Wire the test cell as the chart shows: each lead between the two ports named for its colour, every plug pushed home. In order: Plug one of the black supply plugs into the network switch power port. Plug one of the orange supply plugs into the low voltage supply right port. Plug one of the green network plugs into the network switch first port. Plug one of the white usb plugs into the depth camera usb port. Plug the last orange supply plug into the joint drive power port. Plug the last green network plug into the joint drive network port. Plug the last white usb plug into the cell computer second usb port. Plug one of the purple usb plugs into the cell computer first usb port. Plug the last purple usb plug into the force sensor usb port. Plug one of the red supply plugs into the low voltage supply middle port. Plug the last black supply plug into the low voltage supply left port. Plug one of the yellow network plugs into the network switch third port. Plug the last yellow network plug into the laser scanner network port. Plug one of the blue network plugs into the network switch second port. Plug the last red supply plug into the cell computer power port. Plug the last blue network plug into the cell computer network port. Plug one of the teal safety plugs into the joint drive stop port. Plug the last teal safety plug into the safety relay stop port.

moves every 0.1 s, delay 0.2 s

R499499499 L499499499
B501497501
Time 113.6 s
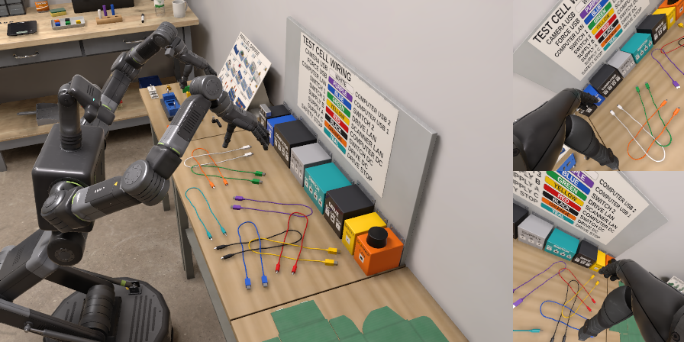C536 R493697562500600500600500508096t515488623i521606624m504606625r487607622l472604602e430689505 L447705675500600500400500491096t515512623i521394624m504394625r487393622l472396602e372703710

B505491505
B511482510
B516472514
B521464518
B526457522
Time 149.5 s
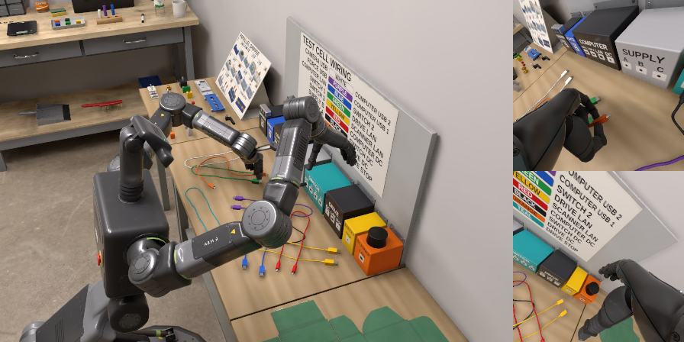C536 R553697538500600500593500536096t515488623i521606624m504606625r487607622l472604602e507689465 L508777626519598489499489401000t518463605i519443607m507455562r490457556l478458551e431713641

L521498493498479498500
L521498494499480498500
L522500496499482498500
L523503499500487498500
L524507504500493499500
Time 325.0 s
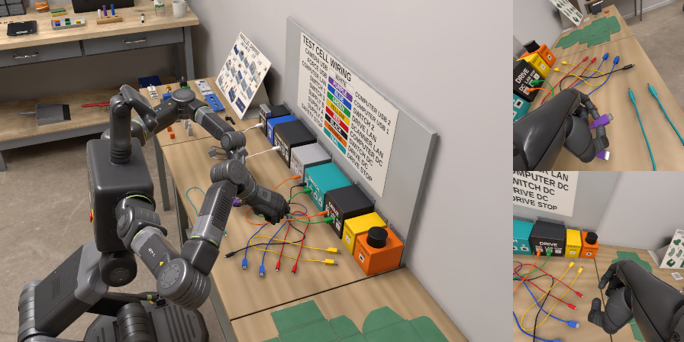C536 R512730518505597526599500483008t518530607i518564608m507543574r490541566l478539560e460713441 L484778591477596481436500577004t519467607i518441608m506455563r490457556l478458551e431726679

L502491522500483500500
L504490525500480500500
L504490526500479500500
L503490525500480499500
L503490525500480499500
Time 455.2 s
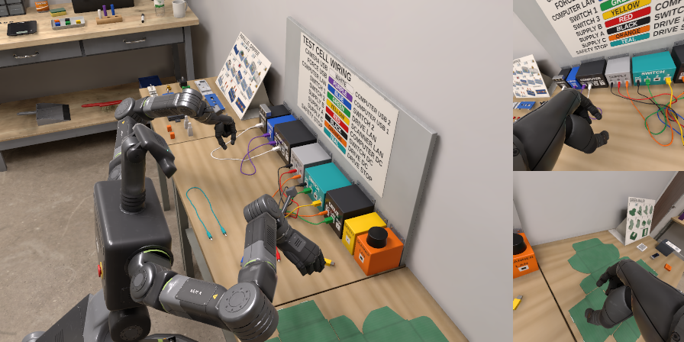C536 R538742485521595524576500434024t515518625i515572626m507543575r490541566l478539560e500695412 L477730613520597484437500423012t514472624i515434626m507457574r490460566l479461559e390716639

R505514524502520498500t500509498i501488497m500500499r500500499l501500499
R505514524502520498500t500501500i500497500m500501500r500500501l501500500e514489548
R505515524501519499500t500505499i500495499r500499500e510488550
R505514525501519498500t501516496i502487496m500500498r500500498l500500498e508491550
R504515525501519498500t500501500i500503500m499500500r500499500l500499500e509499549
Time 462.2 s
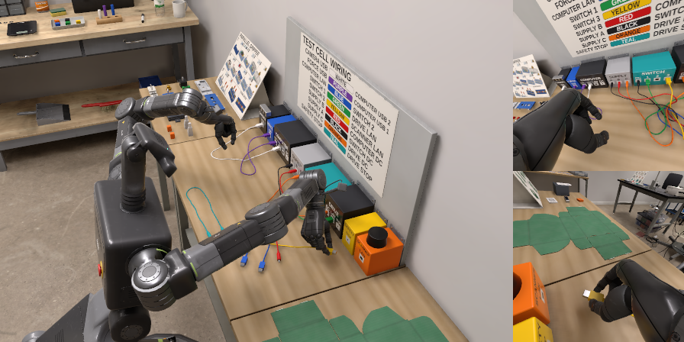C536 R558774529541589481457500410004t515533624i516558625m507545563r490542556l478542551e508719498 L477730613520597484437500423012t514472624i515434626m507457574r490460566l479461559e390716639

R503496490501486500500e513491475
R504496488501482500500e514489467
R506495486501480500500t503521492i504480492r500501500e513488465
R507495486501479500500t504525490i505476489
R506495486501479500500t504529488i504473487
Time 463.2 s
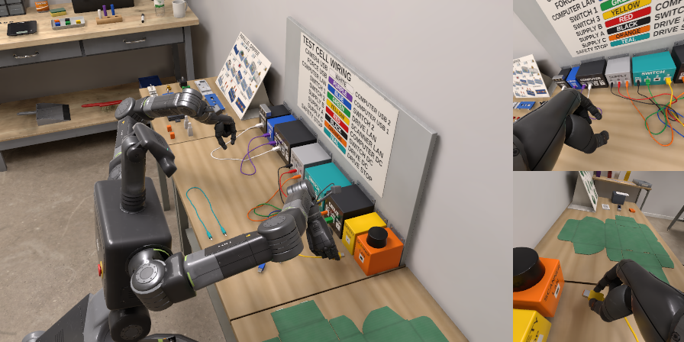C536 R564771519544589509515502401003t516534624i516558625m507545563r490543556l478542551e517707470 L477730613520597484437500423012t514472624i515434626m507457574r490460566l479461559e390716639

R514505496501488500500
R517511501
R516513504500498500500e504516507
R512510503
R506505501500500500500
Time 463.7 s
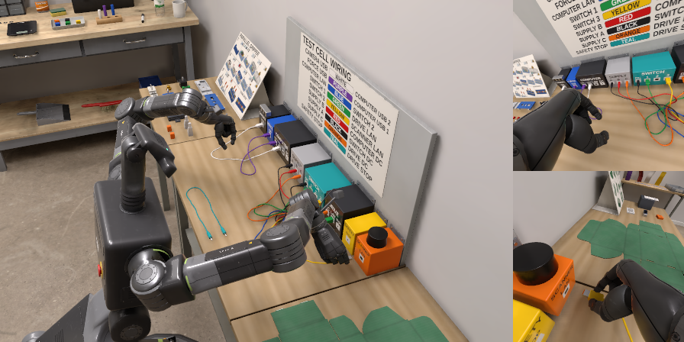C536 R571775519542589517532503405003t516533624i516558625m507545562r490543555l478542551e518709465 L477730613520597484437500423012t514472624i515434626m507457574r490460566l479461559e390716639

hold
hold
hold
hold
hold
hold
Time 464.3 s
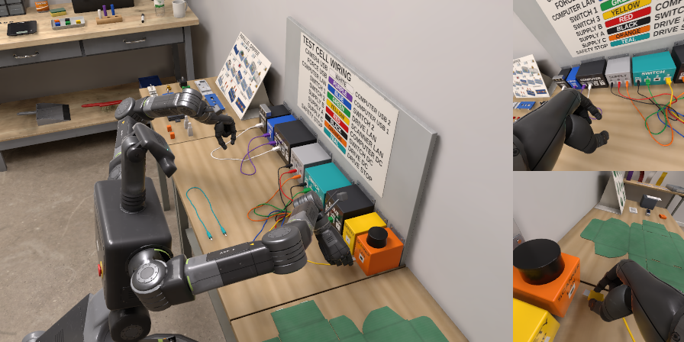C536 R572777519542589517532503405003t516533624i516558625m507545562r490543555l478542551e518711465 L477730613520597484437500423012t514472624i515434626m507457574r490460566l479461559e390716639

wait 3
R502500501500500501500
R506501502499501502500
R510501504498502504500
R512501505497502504500
R510501505498501503500
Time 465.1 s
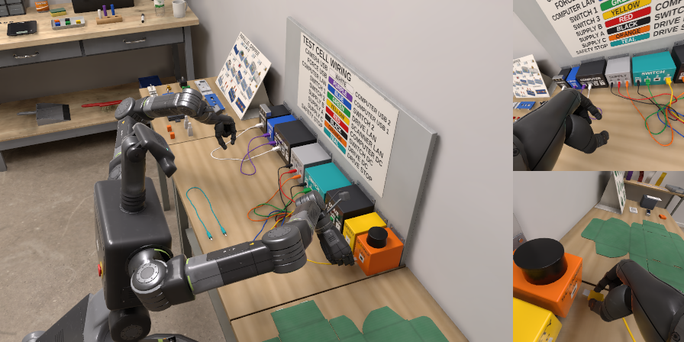C536 R575777520540591515530503405003t516533624i516558625m507545562r490543555l478542551e518712468 L477730613520597484437500423012t514472624i515434626m507457574r490460566l479461559e390716639

R508500503
R506499501
R503499500500500500500
hold
R501499499t502521492i504480492m500500501
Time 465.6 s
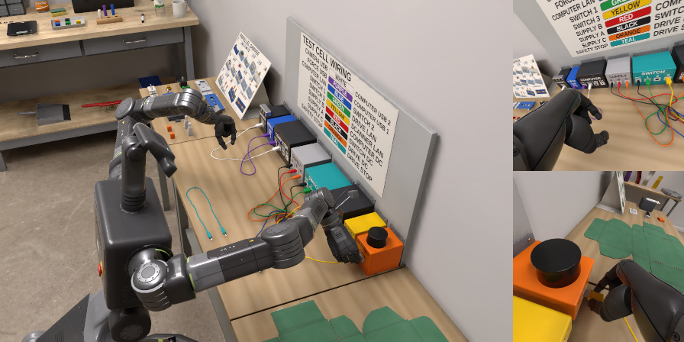C536 R578778522537592513529502404003t516533624i516558625m507545562r490543555l478542551e518714473 L477730613520597484437500423012t514472624i515434626m507457574r490460566l479461559e390716639

Rt503525490i505476489
Rt503528488i504472487
Rt504531485i504468483
Rt505530486i506471485
R499499499t505533484i506467482
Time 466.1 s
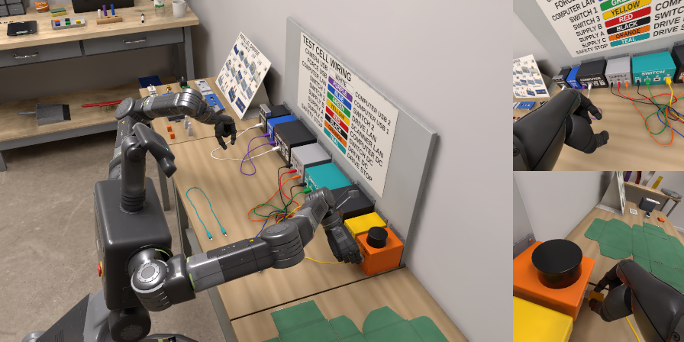C536 R579778522537592513529501404002t515534624i516558626m507545563r490543555l478542551e518715473 L478730613520597484437500423012t514472624i515434626m507457574r490460566l479461559e390716639

R498499498t505531485i506468483m500500499
R495499497t504524490i505475488r500501499
R491498496t503517494i503481493
R488497495
R487496494r499500500
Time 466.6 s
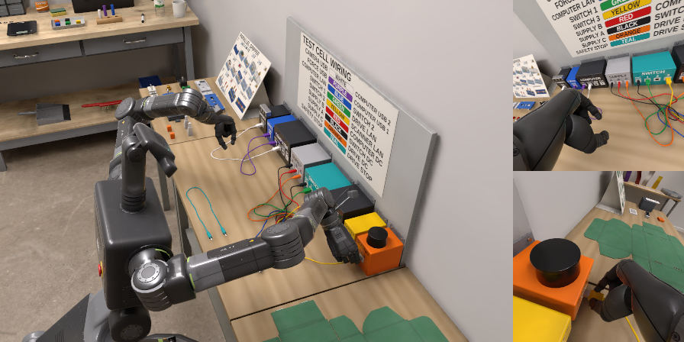C536 R577778522537592513529501404003t516534624i516558626m507545562r490544555l478542550e518714472 L478730613520597484437500423012t514472624i515434626m507457574r490460566l479461559e390716639

R488497494
R491498495
R494498497
hold
hold
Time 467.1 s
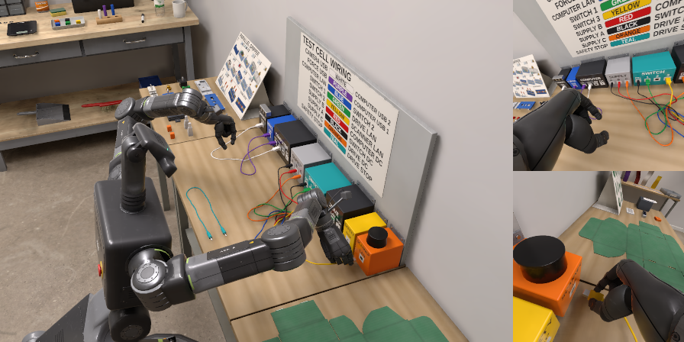C536 R572777520537592513529501404003t517533624i516559626m507545562r489543555l478542551e518712469 L477730613520597484437500423012t514472624i515434626m507457574r490460566l479461559e390716639

hold
hold
hold
hold
R496499498
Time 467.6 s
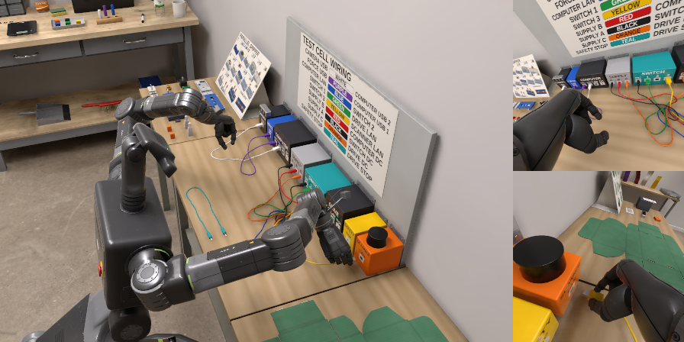C536 R572777520537592513529501404003t517533624i516559626m507545562r489543555l478542551e518712469 L477730613520597484437500423012t514472624i515434626m507457574r490460566l479461559e390716639

R492499496
R487499494
R482498492
R476498491t500518493m500500501
R471498489500500499500
R467498487500500498500
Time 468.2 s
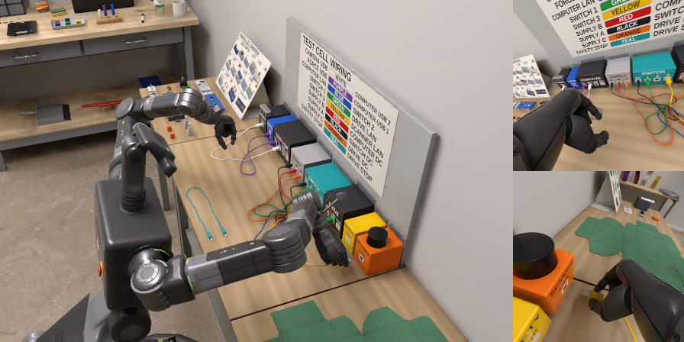C536 R567777518537592513529501404003t517533624i516559626m507545562r489543555l478542551e518710464 L477730613520597484437500423012t514472624i515434626m507457574r490460566l479461559e390716639

R465497486500500497500t502520493i504479491
R465497486500500497500t503524491i505475489r500500501
R465498486t503527489i505471486
R468500488501501498500t504531486i506468483
R473503489t504535483i507465480e499496495
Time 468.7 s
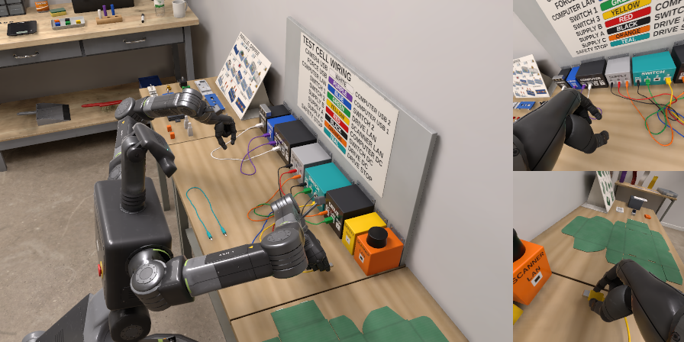C536 R550776512541590513530500404003t515534624i516558626m507545563r489543556l478542551e518706457 L477730613520597484437500423012t514472624i515434626m507457574r490460566l479461559e390716639

R483509493500500499500t504533484i507466481r500500499
R491513496t503526489i505473487m500501499
R497517498t502518494i503481492l500500499
R499517499t502517494
R500514499
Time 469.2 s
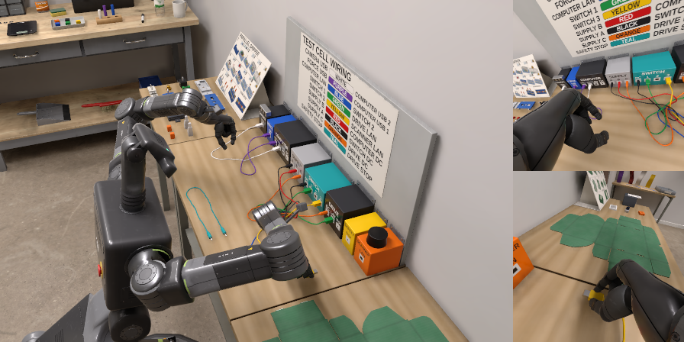C536 R541780508543589513529500404003t515534624i516558626m507546562r489543556l478542551e518707457 L477730613520597484437500423012t514472624i515434626m507457574r490460566l479461559e390716639

R499510499t502514496i503486495l500500501
R499505499t501505499i501495499
Rt499500500i500501500l501500500
Rt500499500i499501500l501500500
Rt500499499i500502499
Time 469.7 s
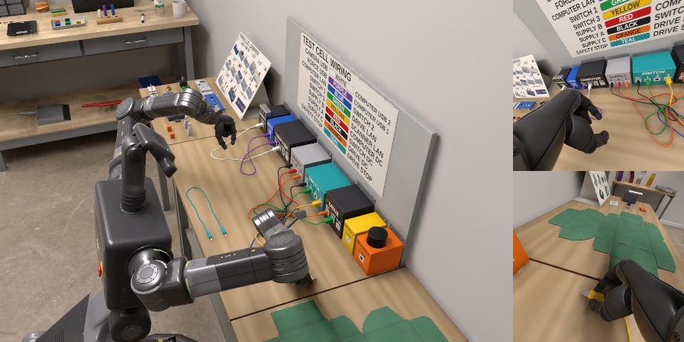C536 R541785508543589513529500404005t516532624i516559626m507546562r489543555l477542551e519710458 L477730613520597484437500423012t514472624i515434626m507457574r490460566l479461559e390716639

Rt500498499i500502499
Rt500495500i499506500m500500502r500499502l500499501
Rt500494500i499506500m500498506r500499504l500499503
Rt500497501m499498508r500498507l501498506
Ri500501500m499499504r500499505l501499504
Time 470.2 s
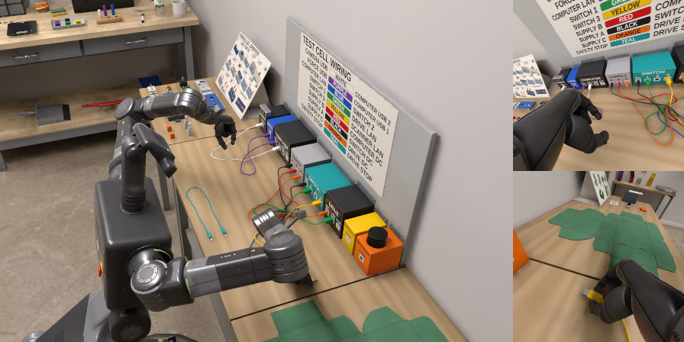C536 R541785508543589513529500404012t515528624i515564626m507546563r490543556l478541551e519710458 L477730613520597484437500423012t514472624i515434626m507457574r490460566l479461559e390716639

Rm500498504l501498504
R498495498m500499504r500500502l501499503
R496490497r500500502
R492482497r500500502
R490476496m500501502r500500502l500500502e494479498
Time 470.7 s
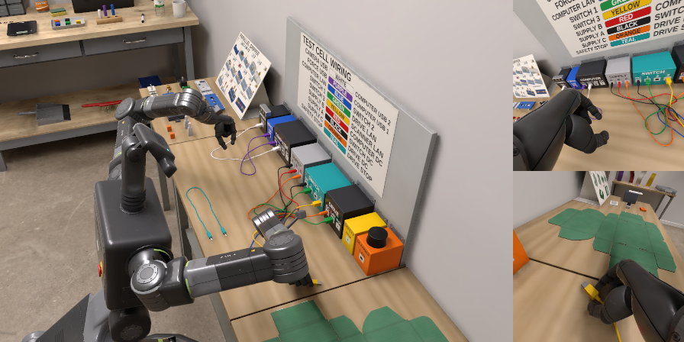C536 R541785508543589513529500404013t515526625i515567626m506542572r490541563l479539558e519709458 L478730613520597484437500423012t514472624i515434626m507457574r490460566l479461559e390716639

R488473496e490470499
R488473496r500499501e490472498
R490479496r500499501e492480498
R494485496e494487499
R497491497e496491499
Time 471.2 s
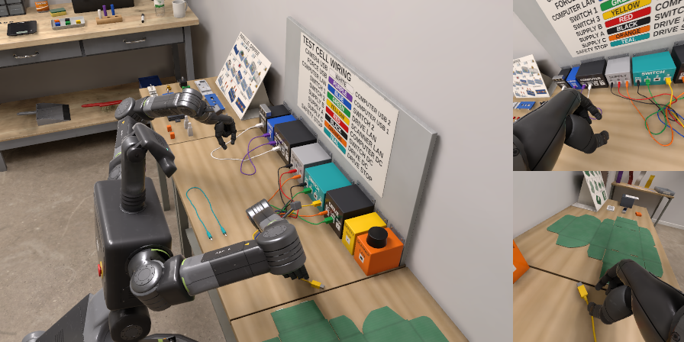C536 R536773507543589513529500404014t515526625i515567626m506543574r490541566l478539560e515698456 L477730613520597484437500423012t514472624i515434626m507457574r490460566l479461559e390716639

Re498496501
hold
hold
hold
R500500500500503500500
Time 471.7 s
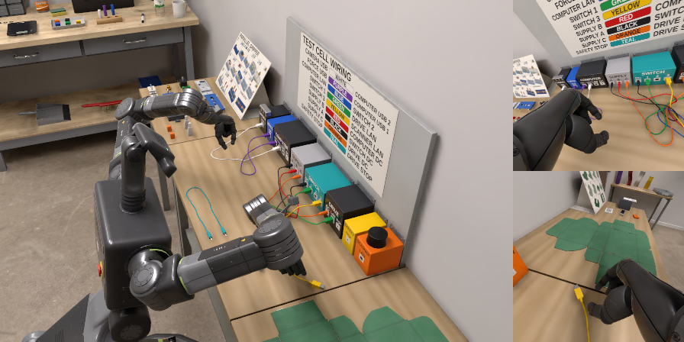C536 R535770506543589513529500404014t515526625i515567626m506543574r490540566l478539560e514696456 L477730613520597484437500423012t514472624i515434626m507457574r490460566l479461559e390716639

R501500501500507500500
R502500502500513500500
R502500502500516499500e498499520
R502501503500519499500e496495522
R503500503500519500500
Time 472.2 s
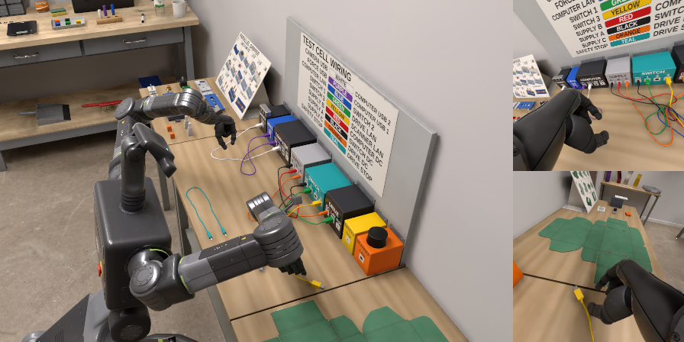C536 R535771507544589506515500401014t515526625i515567626m506543574r490540566l478539560e514697461 L478730613520597484437500423012t514472624i515434626m507457574r490460566l479461559e390716639

R504500503500519500500
R504501502500519500500
R504501503501519500500
R503501503501519500500
R503501503500519500500
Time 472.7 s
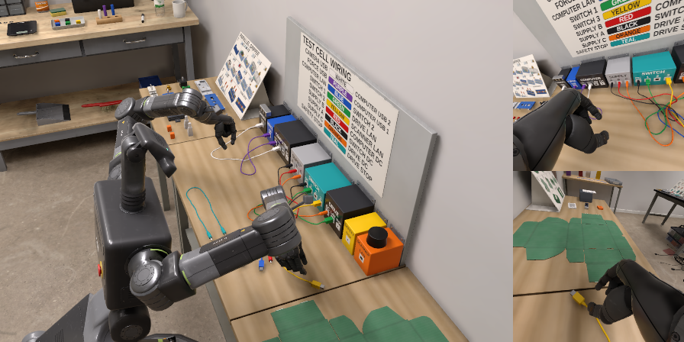C536 R537771508544589492482500402014t515526625i515567626m506543574r490540566l478539560e514699469 L478730613520597484437500423012t514472624i515434626m507457574r490460566l479461559e390716639

R503500502500519500500
R503500502500515500500
R502500501500511499500
R501500500
hold
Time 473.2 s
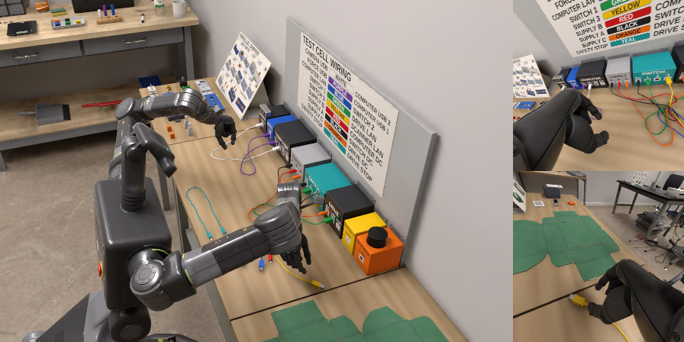C536 R539772510540589480455500411014t515526625i515567626m506543574r490540566l478539560e514703474 L478730613520597484437500423012t514472624i515434626m507457574r490460566l479461559e390716639

hold
R504499496
R508501494
R513504492
R515507491501500501500
R512511493e502505500
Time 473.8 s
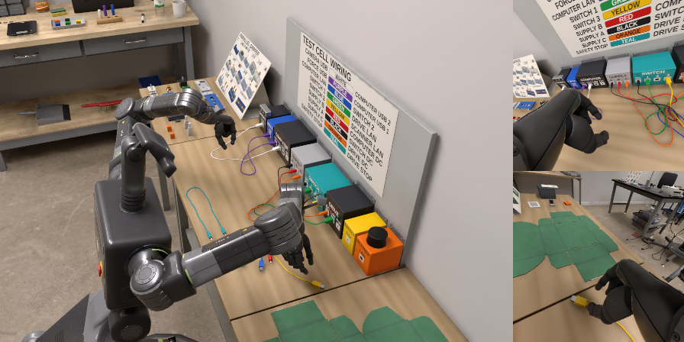C536 R541773508540589479454500411014t515526625i515567626m506543574r490540566l478539560e515704474 L477730613520597484437500423012t514472624i515434626m507457574r490460566l479461559e390716639

R506515495
R501518498
R501518498
R502515497
R504511496
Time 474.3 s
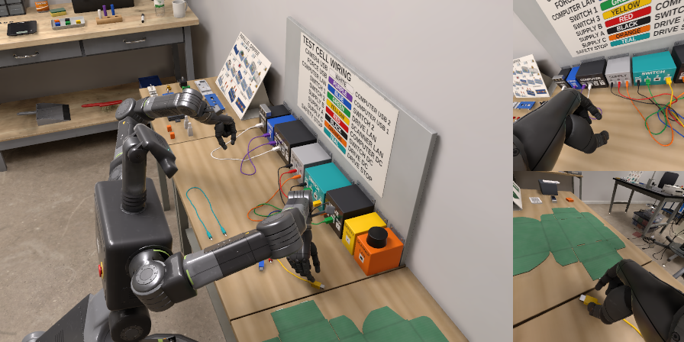C536 R545780506540590480454500411014t515526625i515567626m506543574r490540566l478539560e516708474 L477730613520597484437500423012t514472624i515434626m507457574r490460566l479461559e391716639

R504510497
R502509498
R501507499
R500505499
hold
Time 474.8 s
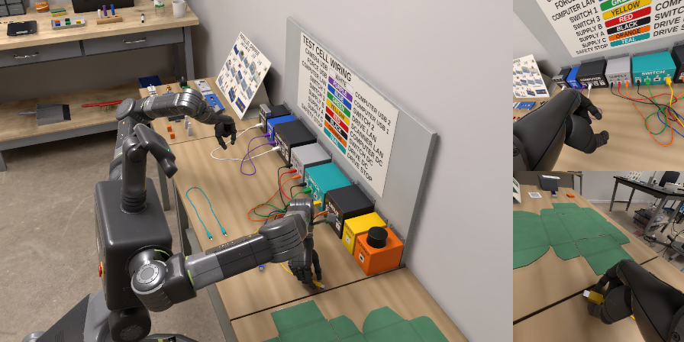C536 R547786506540590480454500411014t515526625i515567626m506543574r490540566l478539560e517711474 L478730613520597484437500423012t514472624i515434626m507457574r490460566l479461559e391716639

hold
Rt499503500i500496500
Rt499505500i500494500
Rt499506500i500494500
Rt499506500i500493500
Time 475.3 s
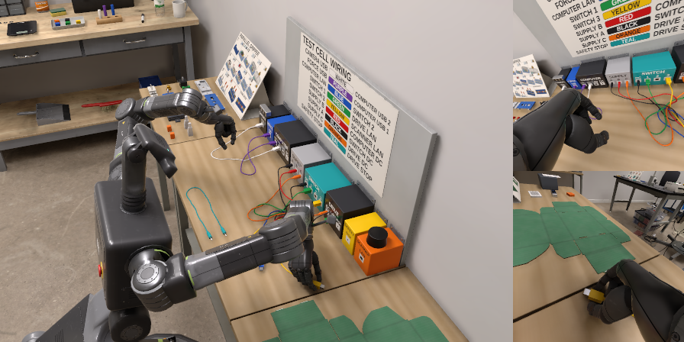C536 R547787506540589480454500411011t516528625i515564626m506543574r490540566l478539560e517712474 L477730613520597484437500423012t514472624i515434626m507457574r490460566l479461559e391716639

Rt499506500i501493500
Rt499506499i501493499
R499501498t500510497i502490497
Rt502525490i505476489m500500497r500500497l501501498
Rt504539480i508465479
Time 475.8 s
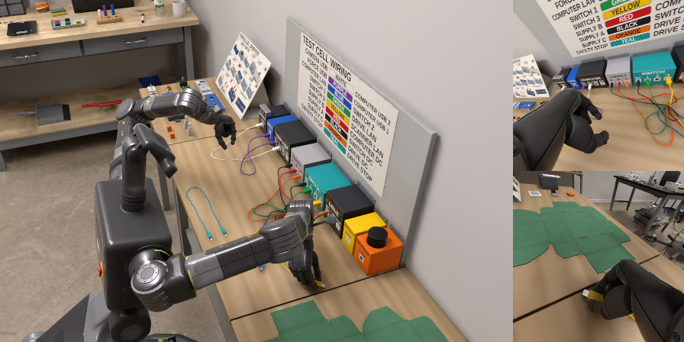C536 R547787506540589480454501411004t516531625i516558626m506543574r490540566l478539560e517712474 L477730613520597484437500423012t514472624i515434626m507457574r490460566l479461559e391716639

Rt504542477i508462476m500500497r500500497l501500497
Rm500500497r500500497l501500497
R500498498t504540478m500500497
R500496498i508461476m500500497r500500497l500500498
R500491499t504537481i508463478m500500497r500501497l500500498
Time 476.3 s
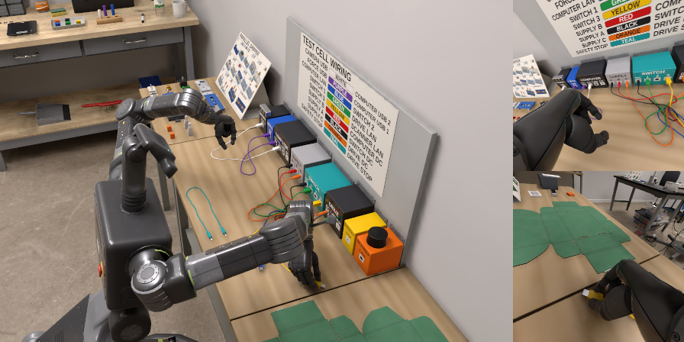C536 R547787506540590480454500411002t516534624i516558626m507544569r490540561l479539556e517712474 L477730613520597484437500423012t514472624i515434626m507457574r490460566l479461559e391716639

R499485499t503529487i506469484m500500497l500500498
R499478499t501521492i504476490m500500497r500501497l500501498
R499473499t501519493i504479491m500500497l500501498
R499476499m500500497r500501498l500501498
R499482498m500501498
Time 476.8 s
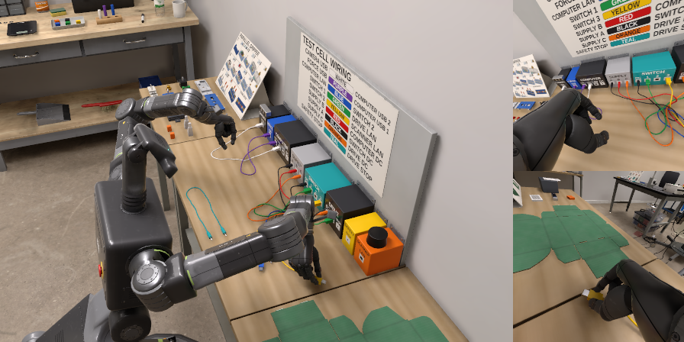C536 R547779506540589480454500411002t516534624i517558626m507544565r490541558l478540553e516707473 L477730613520597484437500423012t514472624i515434626m507457574r490460566l479461559e391716639

R500490499
Rt504520493r500501499l500501499
hold
hold
hold
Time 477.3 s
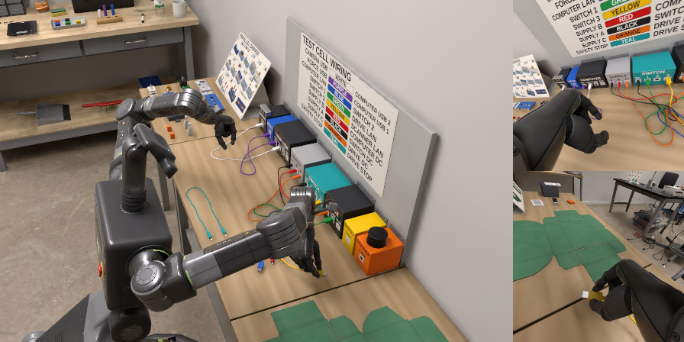C536 R547774506540590480454500411003t515533624i519558626m507545563r490542556l478542551e515705472 L478730613520597484437500423012t514472624i515434626m507457574r490460566l479461559e391716639

hold
Rt505520493
hold
hold
hold
R503498500500497500500
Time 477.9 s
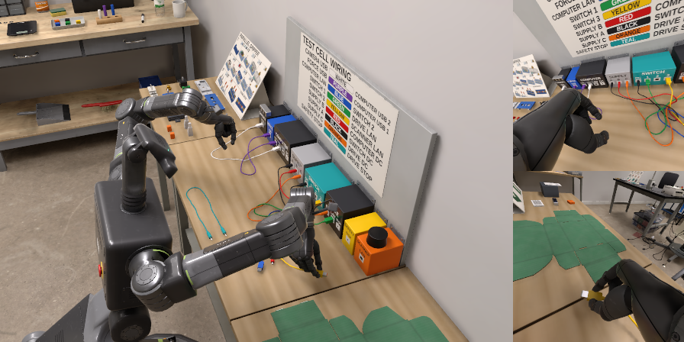C536 R547774506540589480454500411003t516533624i519558626m507545563r490543556l478542551e515705472 L477730613520597484437500423012t514472624i515434626m507457574r490460566l479461559e391716639

R507497503501493500500t505521493
R512496506502487500500
R516495509502483501500
R519495510502480501500
R520495510503480501500
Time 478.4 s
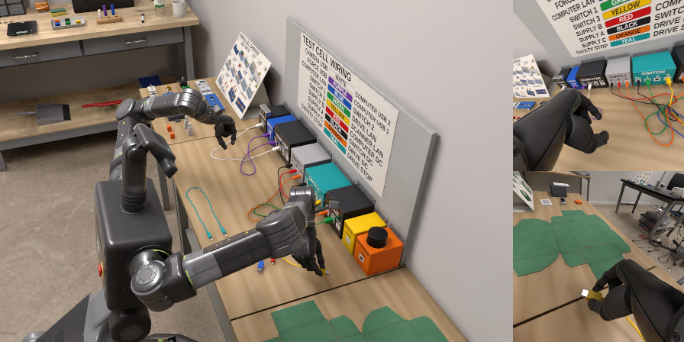C536 R551774508542590486465501406003t518533625i519558626m507545563r490543556l478542551e515704472 L477730613520597484437500423012t514472624i515434626m507457574r490460566l479461559e391716639

R520495510503479501500
R520495511502479501500
R520496511502481501500
R521499510502484501500
R521506509502489501500
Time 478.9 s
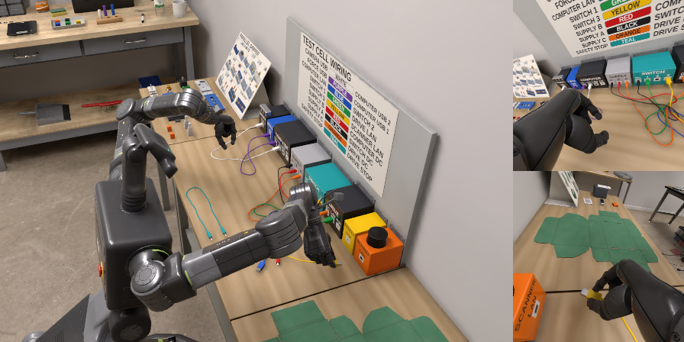C536 R561772514541591503499504400003t519533625i519558626m507545563r490543556l478542551e515703470 L477730613520597484437500423012t514472624i515434626m507457574r490460566l479461559e391716639

R521512507501494500500
R517513506e504519508
R512509504e503516506
R505504501t502523491i501478490e502510503
R501501499500500500500t502521492i500480491
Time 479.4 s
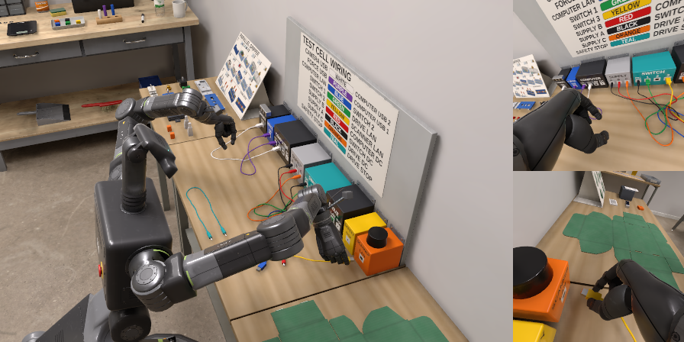C536 R571776519539591510512506401003t519533625i519558626m507545563r490543556l478542551e517709473 L478730613520597484437500423012t514472624i515434626m507457574r490460566l479461559e390716639

Ri501480492
Ri504481493
Rt500520493
hold
Rt499519493i502478491
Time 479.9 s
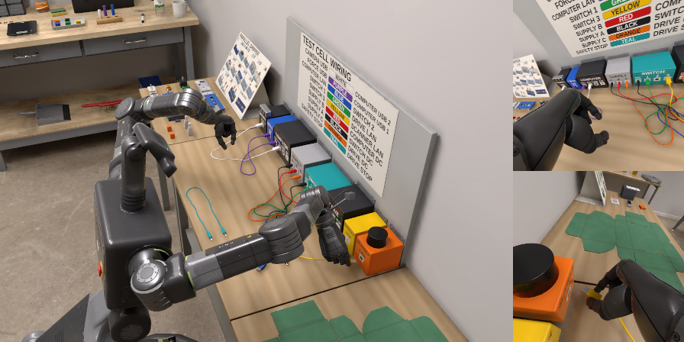C536 R572777519539591510512506401003t521534624i517559626m507545563r490543556l478542551e517710473 L477730613520597484437500423012t514472624i515434626m507457574r490460566l479461559e390716639

hold
hold
hold
hold
R500499499499497500500t498519493i504479491
